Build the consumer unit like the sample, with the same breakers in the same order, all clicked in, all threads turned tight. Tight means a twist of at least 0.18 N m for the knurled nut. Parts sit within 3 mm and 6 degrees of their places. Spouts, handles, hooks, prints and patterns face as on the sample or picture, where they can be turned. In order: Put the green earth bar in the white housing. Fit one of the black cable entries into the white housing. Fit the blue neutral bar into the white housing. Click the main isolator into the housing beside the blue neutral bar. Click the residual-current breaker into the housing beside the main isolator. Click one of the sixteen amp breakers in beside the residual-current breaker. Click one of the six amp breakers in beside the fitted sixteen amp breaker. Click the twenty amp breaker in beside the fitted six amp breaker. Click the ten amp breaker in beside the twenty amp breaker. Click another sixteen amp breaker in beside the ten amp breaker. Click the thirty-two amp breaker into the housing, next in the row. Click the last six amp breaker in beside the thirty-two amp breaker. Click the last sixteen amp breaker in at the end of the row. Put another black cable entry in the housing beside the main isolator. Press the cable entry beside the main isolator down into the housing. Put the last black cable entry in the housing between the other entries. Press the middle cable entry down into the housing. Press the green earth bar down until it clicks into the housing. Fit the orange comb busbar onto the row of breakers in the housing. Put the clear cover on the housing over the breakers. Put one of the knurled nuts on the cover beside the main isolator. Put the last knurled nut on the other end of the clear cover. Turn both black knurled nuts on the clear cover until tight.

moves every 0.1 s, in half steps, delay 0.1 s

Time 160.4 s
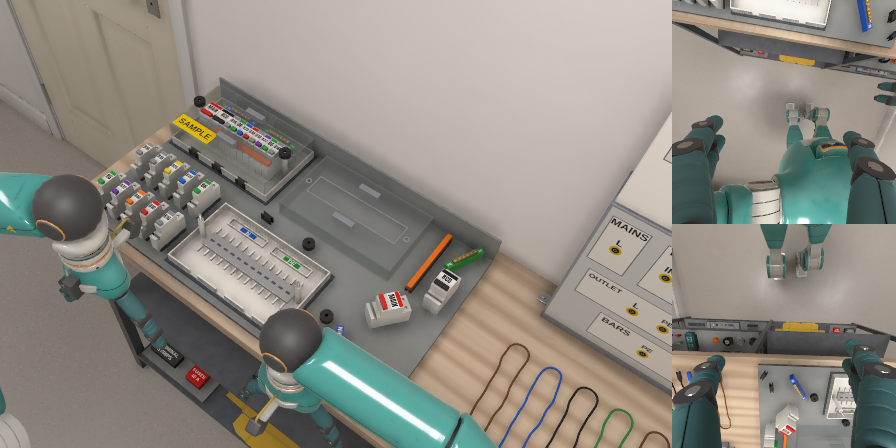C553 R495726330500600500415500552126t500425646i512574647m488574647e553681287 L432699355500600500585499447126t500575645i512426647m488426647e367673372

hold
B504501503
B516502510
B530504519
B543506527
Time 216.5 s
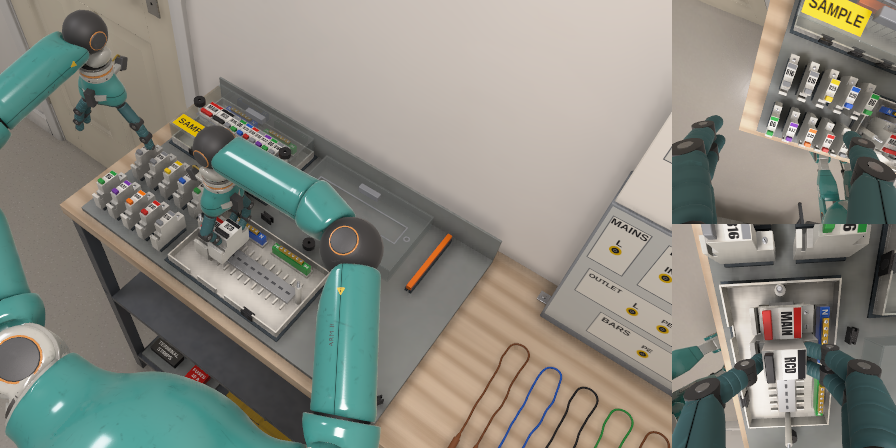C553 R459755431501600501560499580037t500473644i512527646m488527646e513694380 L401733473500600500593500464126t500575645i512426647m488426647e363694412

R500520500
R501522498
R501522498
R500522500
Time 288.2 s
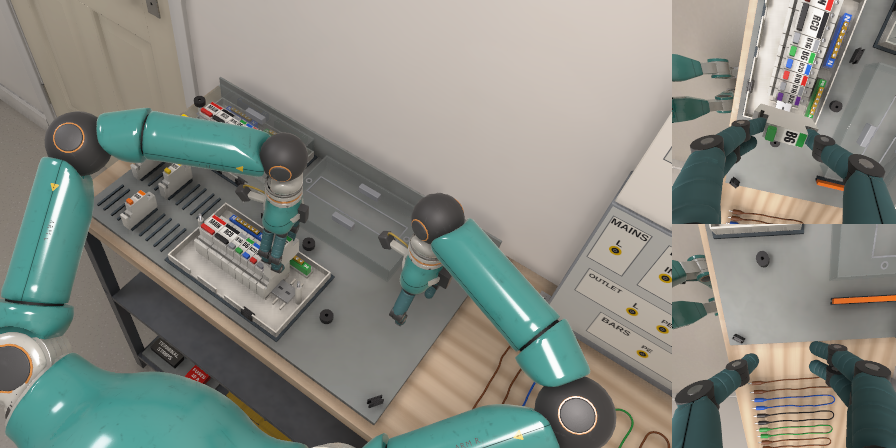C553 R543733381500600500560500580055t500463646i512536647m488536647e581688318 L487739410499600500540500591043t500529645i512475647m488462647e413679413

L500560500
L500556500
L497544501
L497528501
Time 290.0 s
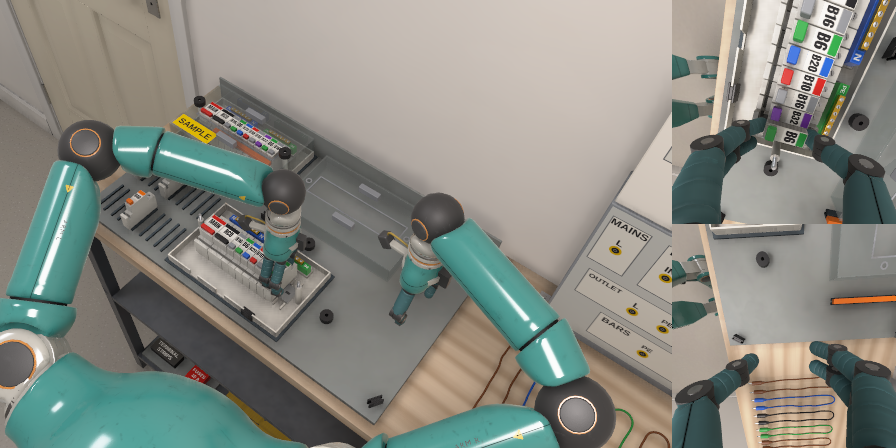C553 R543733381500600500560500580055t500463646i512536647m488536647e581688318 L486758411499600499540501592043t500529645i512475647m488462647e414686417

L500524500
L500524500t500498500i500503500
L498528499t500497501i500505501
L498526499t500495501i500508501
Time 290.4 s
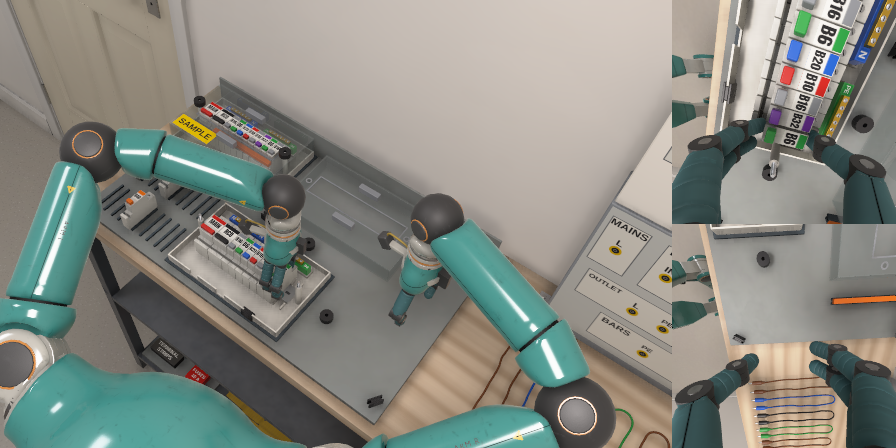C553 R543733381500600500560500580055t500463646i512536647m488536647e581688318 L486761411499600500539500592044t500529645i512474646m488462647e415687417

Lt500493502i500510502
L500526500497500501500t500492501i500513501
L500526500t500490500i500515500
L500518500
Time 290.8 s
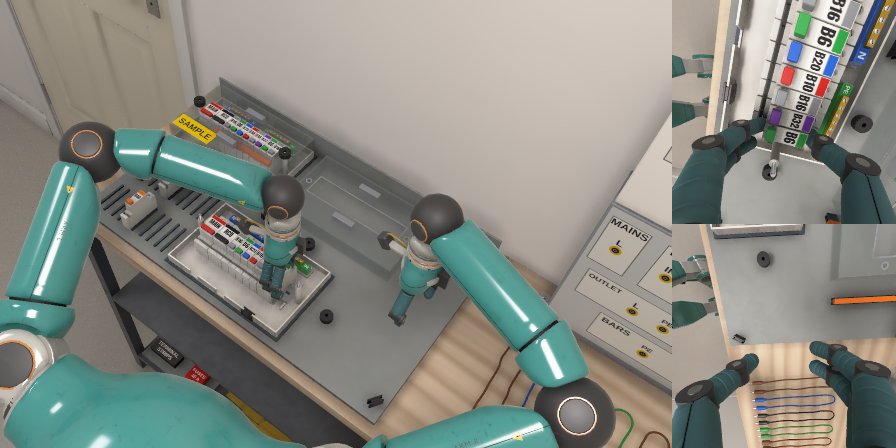C553 R543733381500600500560500580055t500463646i512536647m488536647e581688318 L486760411500600500539500592043t500529647i512475648m488462647e414687417

L500508500
L500502500
L500498500t500497496i500504495
L500498500t500495493i500502495
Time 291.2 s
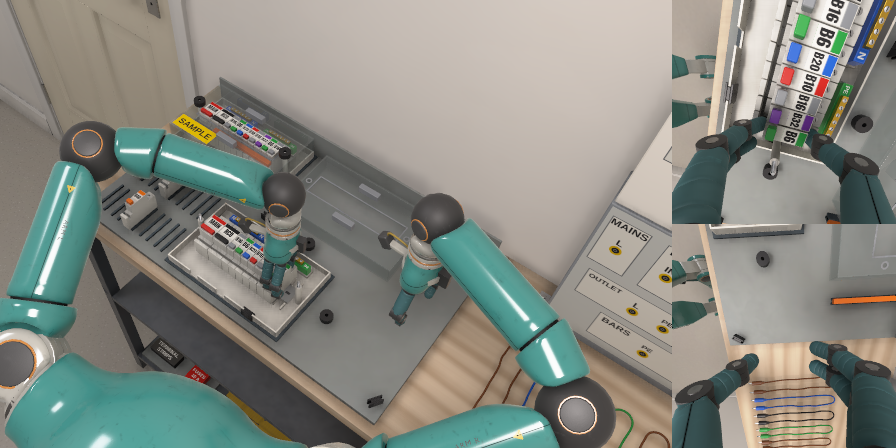C553 R543734381500600500560500580055t500463646i512536647m488536647e581688318 L486760411499600499540501592044t500529648i512474650m488462647e414687417

Lt500493491i500500495
Lt500491492i500506494
Lt500490496i500511496
Lt500492500i500510498
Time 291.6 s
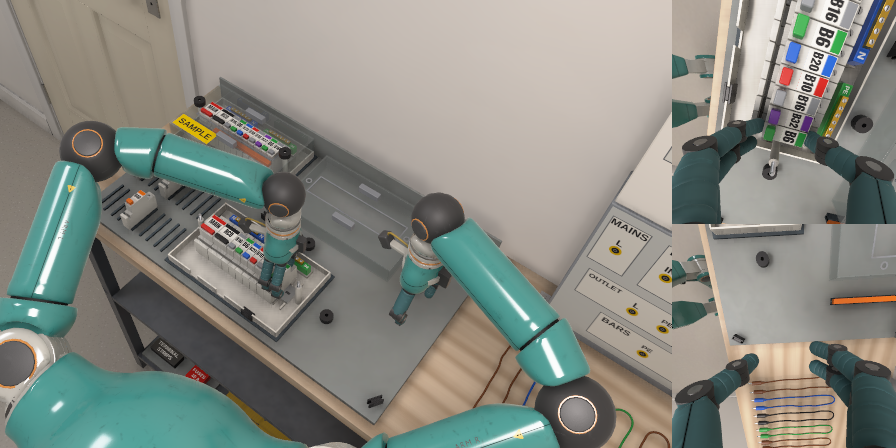C553 R543733381500600500560500580055t500463646i512536647m488536647e581688318 L486760411499600499540501592044t500528641i512473644m488462647e414687417

Lt500498501i500503501
L499500497t500501500i500499501m500499500
Lt500502499i500497500m500497500
L500498500t500503500i500496500m500496500
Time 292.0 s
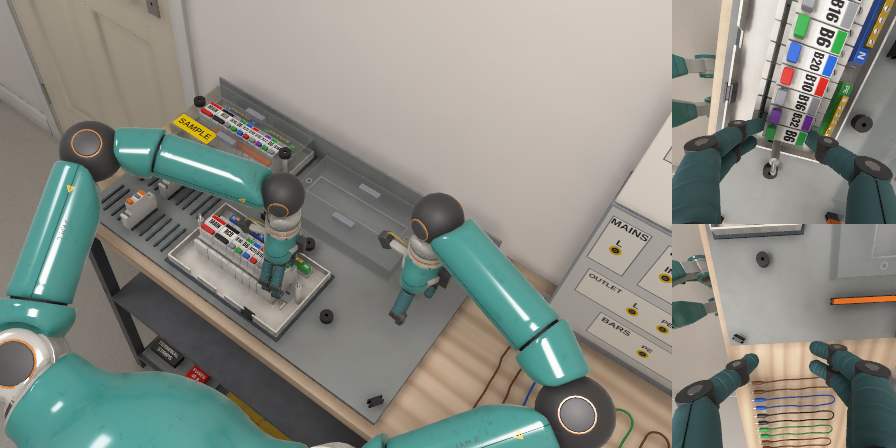C553 R543733381500600500560500580055t500463646i512536647m488536647e581688318 L486760411499600499540501592047t500531642i512472646m488461647e414687417

L499486502t500503500i500496500m500497500
L495472504m500501500
L482458517t500504502i500494501m500503500
L466450535t500505503
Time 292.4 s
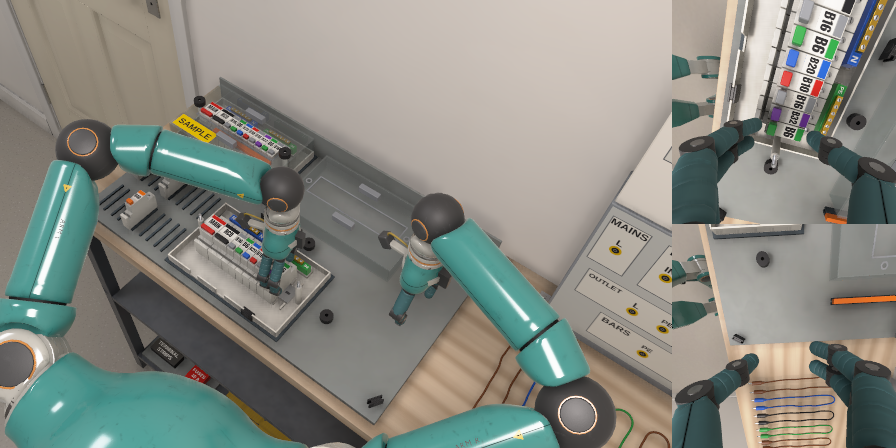C553 R543733381500600500560500580055t500463646i512536647m488536647e581688318 L484754413499600499540501592053t500534643i512467646m488460647e412685416

L443458559i500495501
L425472575t500503501e427496503
L415484583
L413492587
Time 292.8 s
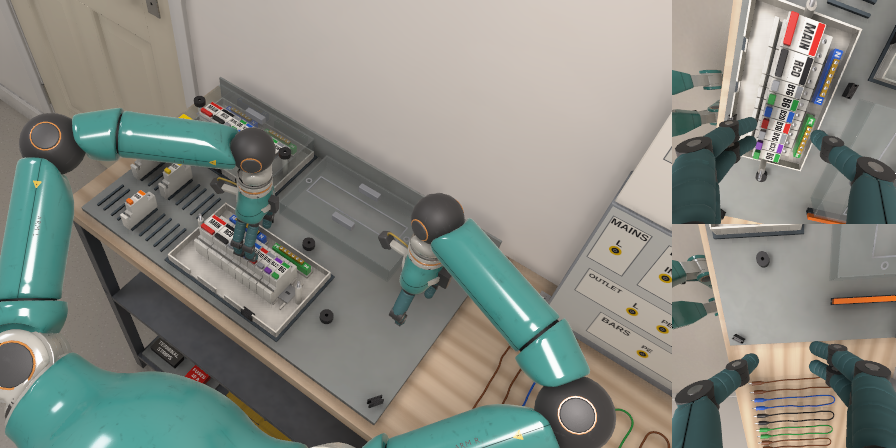C553 R543734381500600500560500580055t500463646i512536647m488536647e581688318 L469747428500600499540501592059t500538645i512463647m488462647e396684417

L409498589t500501501
L409500589
L412500588e446514496
L412500588e454512494
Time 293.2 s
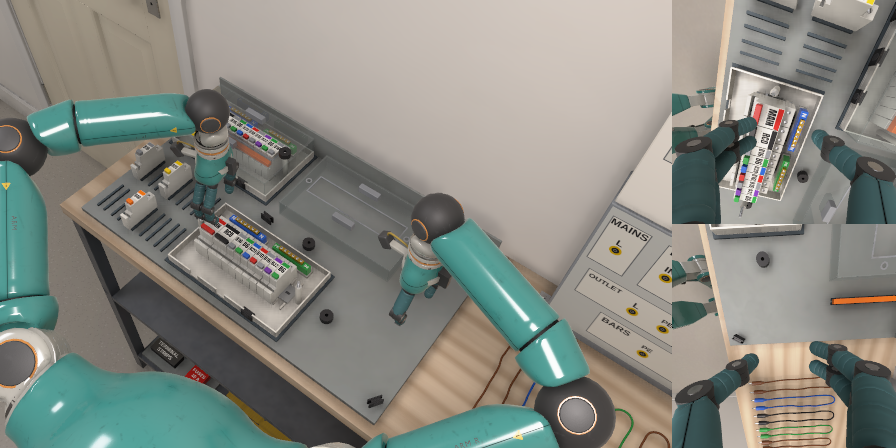C553 R543733381500600500560500580055t500463646i512536647m488536647e581688318 L449747447500600499540501592060t500539646i512462647m488462647e382688417

L412500588e460516496
L410500587e469514497
L412500588503500499500
L412500588
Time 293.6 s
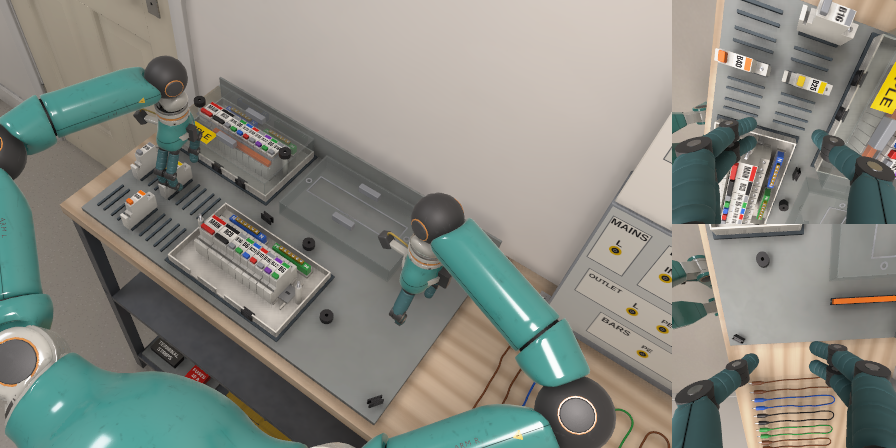C553 R543733381500600500560500580055t500463646i512536647m488536647e581688318 L429747467500600499540501592060t500539646i512462647m488462647e375692417

L414502585
L421506578
L438516563502502501500
L457522544
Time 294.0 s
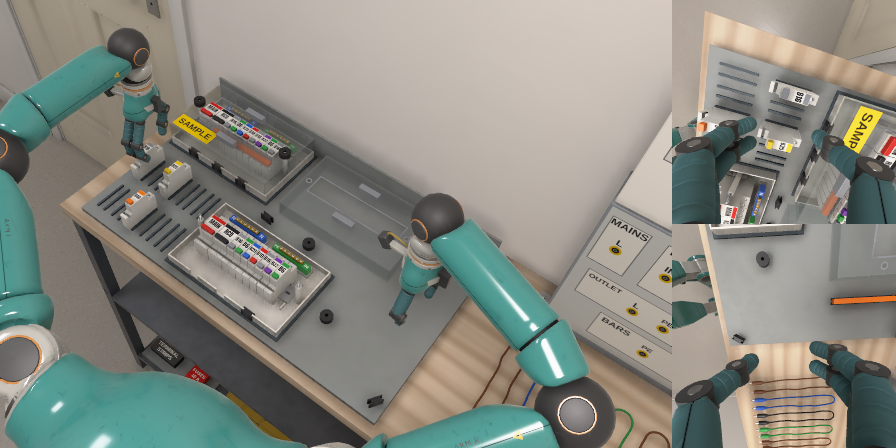C553 R543733381500600500560500580055t500463646i512536647m488536647e581688318 L411748483500600499540501592060t500539646i512462647m488462647e376696419

L480526523
L496526507
L500516500
hold
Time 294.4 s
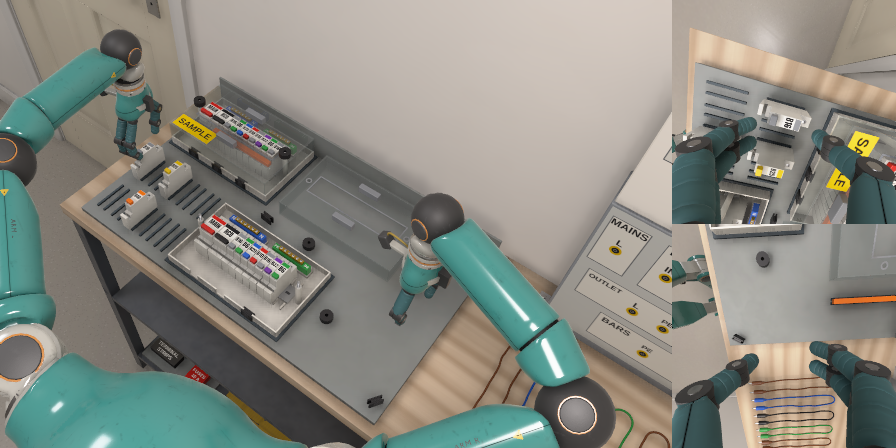C553 R543733381500600500560500580055t500463646i512536647m488536647e581688318 L409753486500600500540500592060t500539646i512462647m488462647e377699420

hold
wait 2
L500508500
L500516500
L500526500
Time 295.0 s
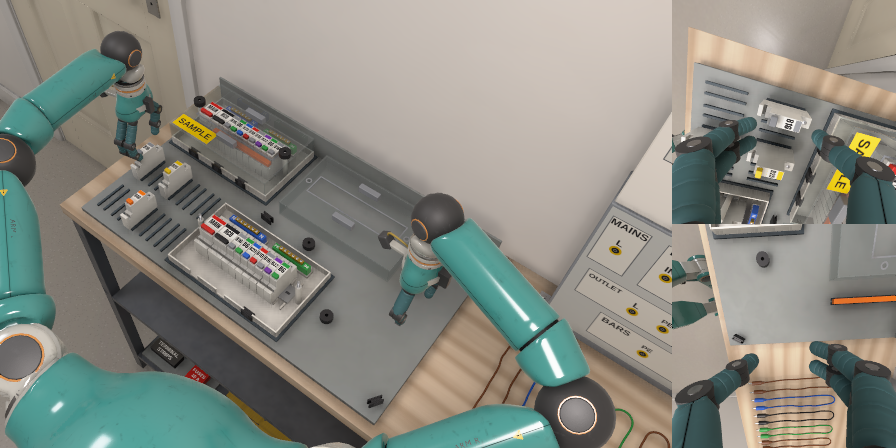C553 R543733381500600500560500580055t500463646i512536647m488536647e581688318 L409754486500600500540500592060t500539646i512462647m488462647e376700420

L500532500
L500530500
L500522500
L500512500
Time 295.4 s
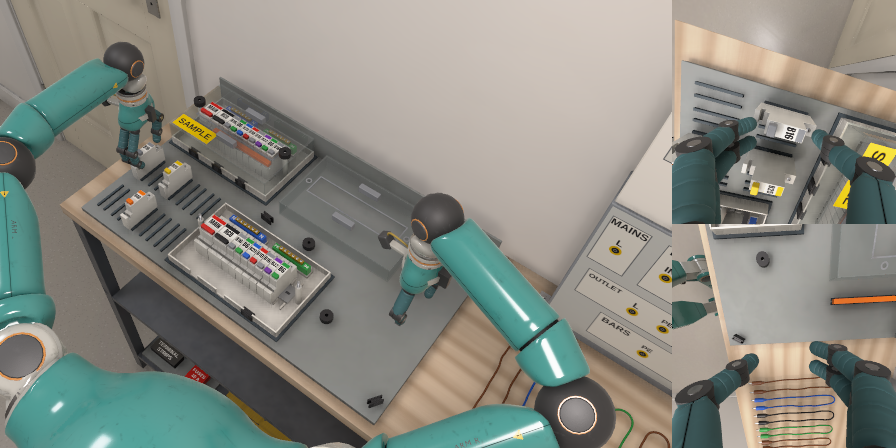C553 R543733381500600500560500580055t500463646i512536647m488536647e581688318 L409761486500600500540500592060t500539646i512462647m488462647e375702420

hold
hold
Lt500490500i500510500
Lt500488500i500515500
Li500513500
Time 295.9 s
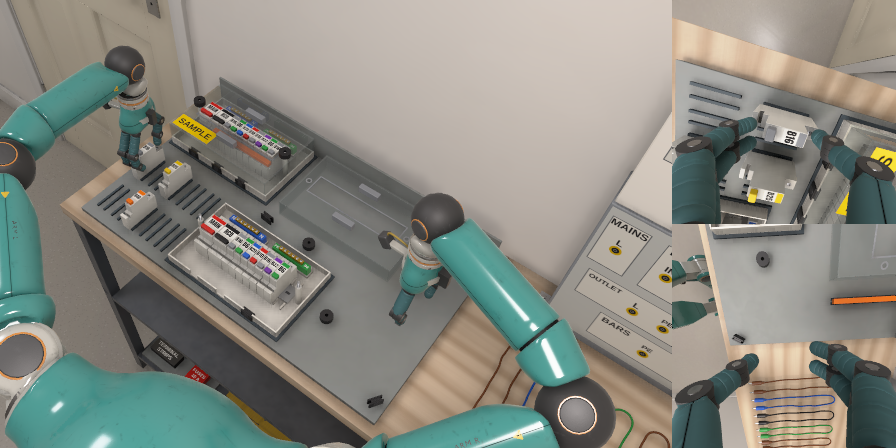C553 R543733381500600500560500580055t500463646i512536647m488536647e581688318 L409762486500600500540500592053t500535646i512467647m488462647e375702420

hold
Lt500495499i500507499
Lt500492498i500510498
Lt500490497i500513497
Lt500488497i500516496
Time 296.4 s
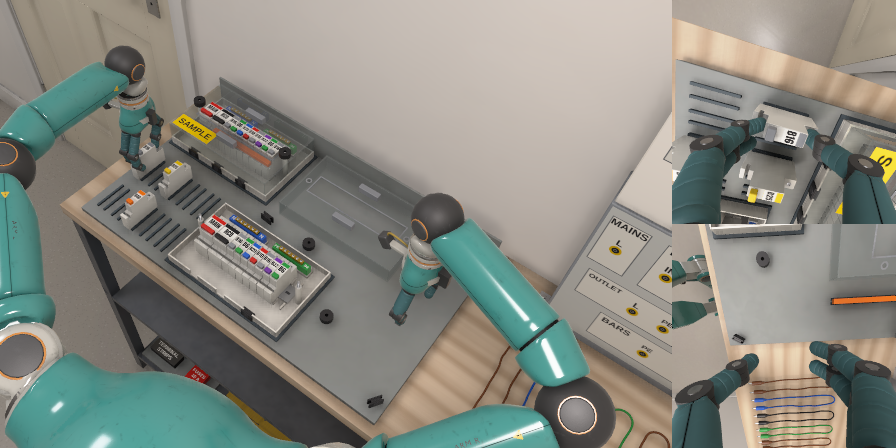C553 R543733381500600500560500580055t500463646i512536647m488536647e581688318 L409761486500600500540500592045t500529646i512474647m488462647e375702420

Lt500487497i500519495
Lt500486496i500521494
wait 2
L500486500
L501470498
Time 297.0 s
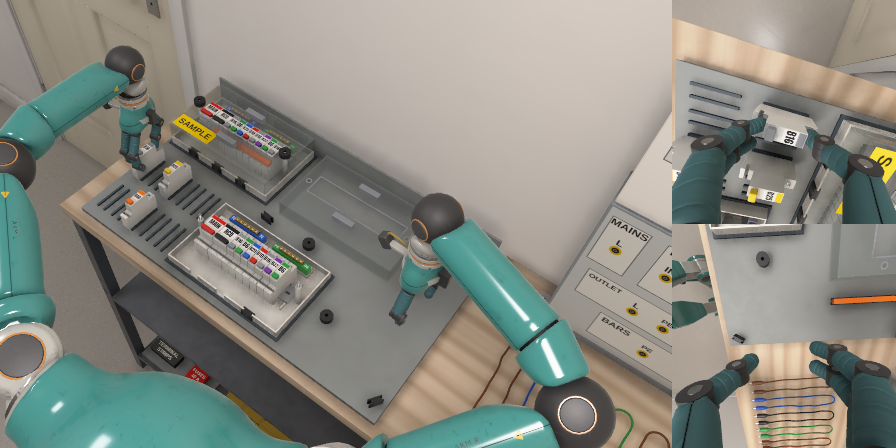C553 R543733381500600500560500580055t500463646i512536647m488536647e581688318 L409761486500600500540500592043t500529646i512474647m488462647e375702420

L506448494
L513432487e509466494
L527428472499498502500e508460488
L544432457
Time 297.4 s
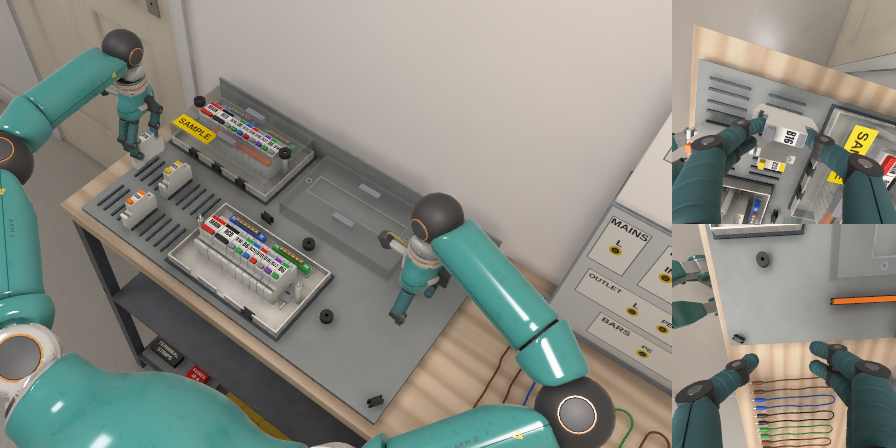C553 R543733381500600500560500580055t500463646i512536647m488536647e581688318 L412747483500600500540500592043t500529645i512474647m488462647e376695418

L557444444
L568454435
L577466426
L584474418
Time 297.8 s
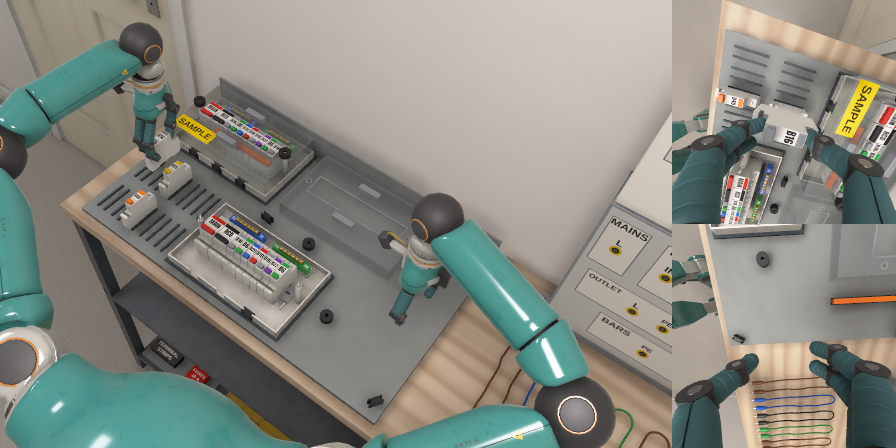C553 R543733381500600500560500580055t500463646i512536647m488536647e581688318 L427737469499600500539500592043t500528645i512474647m488462647e377689416

L586482415e517474492
L588488416
L589492414
L589494414
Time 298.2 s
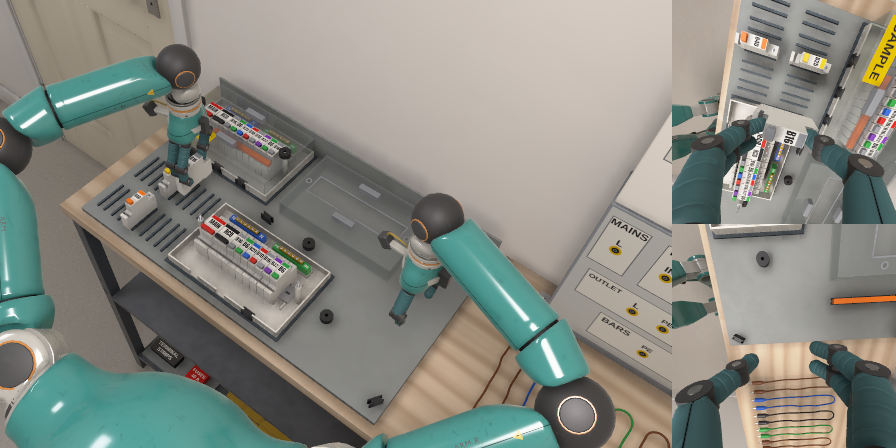C553 R543733381500600500560500580055t500463646i512536647m488536647e581688318 L446734450499600500539500592043t500528645i512474647m488462647e382684415

L588494416
L586496415e553478496
L587496413e560474491
L588496416
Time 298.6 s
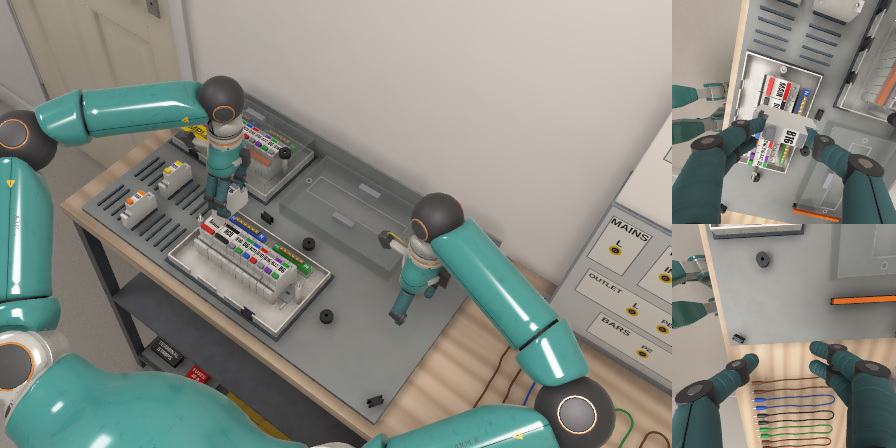C553 R543733381500600500560500580055t500463646i512536647m488536647e581688318 L466733431499600500539501592043t500528645i512474647m488462647e395679414

L588496416
L585496417
L575502425
L565510437
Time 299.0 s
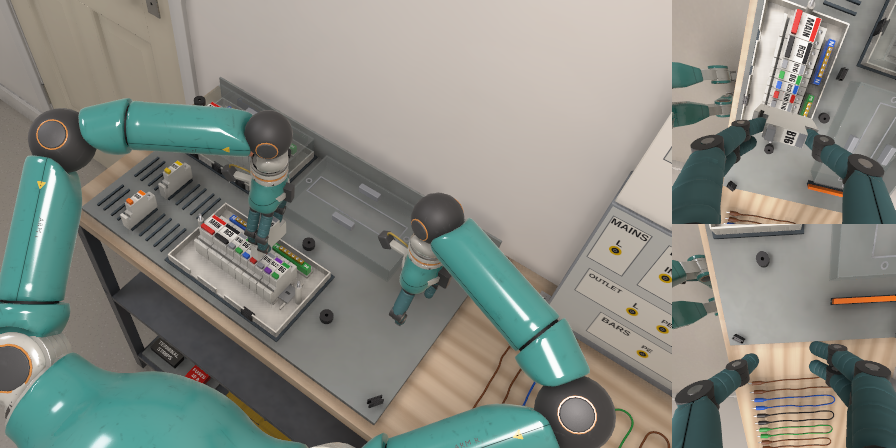C553 R543733381500600500560500580055t500463646i512536647m488536647e581688318 L485733414499600500539501592043t500528645i512474647m488462647e411676412

L540524459
L520536480e517506499
L506550494e506512506
L501558498
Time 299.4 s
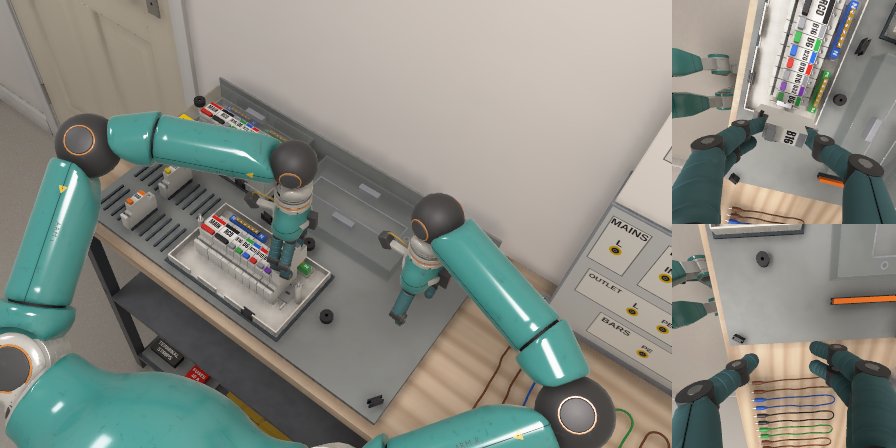C553 R543733381500600500560500580055t500463646i512536647m488536647e581688318 L491740408499600500539501592043t500528645i512474647m488462647e417678411

L500560500
L499556502
L497544501501502498500
L500530500
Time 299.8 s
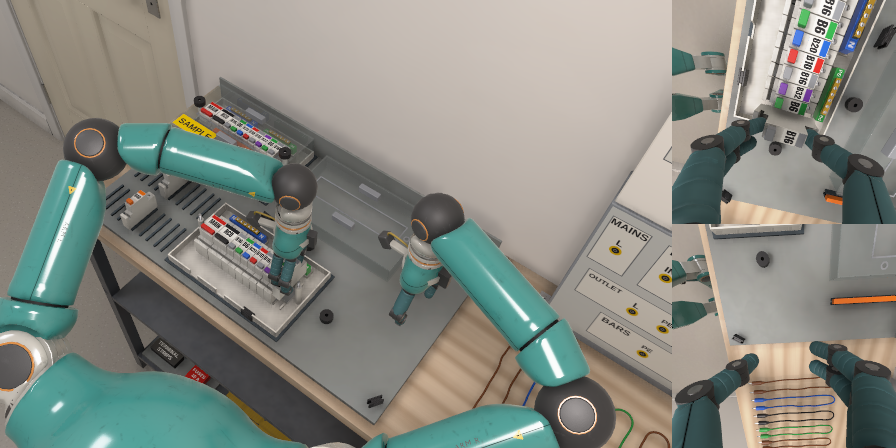C553 R543733381500600500560500580055t500463646i512536647m488536647e581688318 L491752408500600500540500592043t500528645i512474647m488462647e418683414

L500516500500500500500
L500506500
L500502500
hold
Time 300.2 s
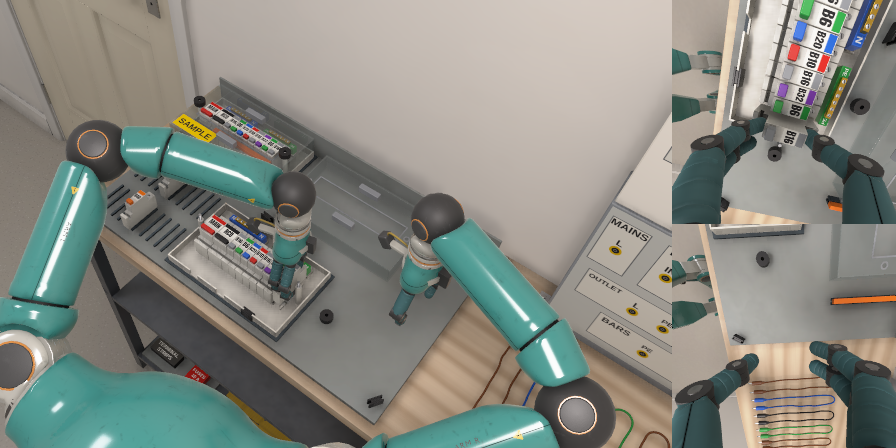C553 R543733381500600500560500580055t500463646i512536647m488536647e581688318 L491755408500600500540500592043t500528645i512474647m488462647e418684414

hold
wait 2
L498498503497498501500
L494500506496498502500
L495508504
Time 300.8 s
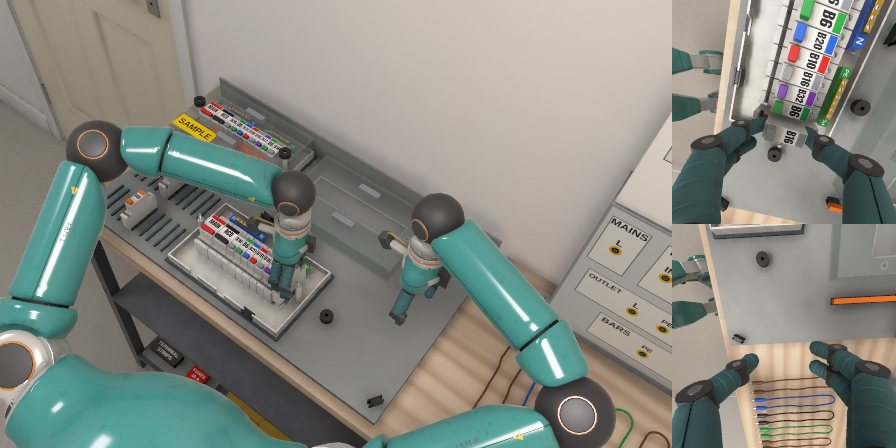C553 R543733381500600500560500580055t500463646i512536647m488536647e581688318 L490755408499600498539502592043t500528645i512474647m488462647e418684415

L499516502
L500520500
L500522500
L500524500
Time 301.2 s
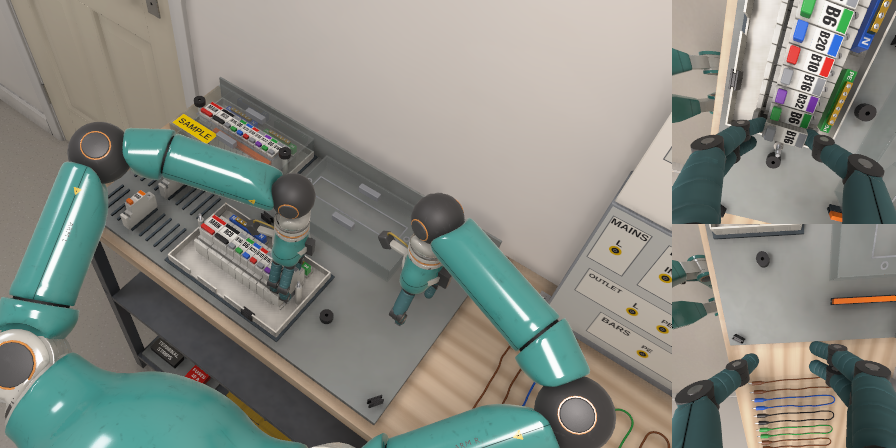C553 R543733381500600500560500580055t500463646i512536647m488536647e581688318 L490759409499600498539502592043t500528645i512474647m488462647e418686416

L500524500
L498524499
L498530499t500499501i500506499
Lt500498501i500508498
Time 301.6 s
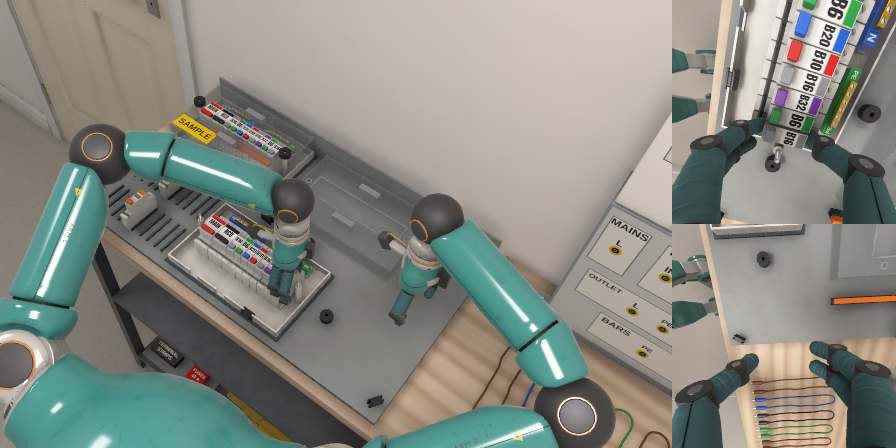C553 R543733381500600500560500580055t500463646i512536647m488536647e581688318 L490761409499600499539501592043t500528645i512474647m488462647e418687416

L500528500t500497502i500510498
Lt500496502i500514498
L498526499496500502500t500496503i500517497
L498518499i500521496
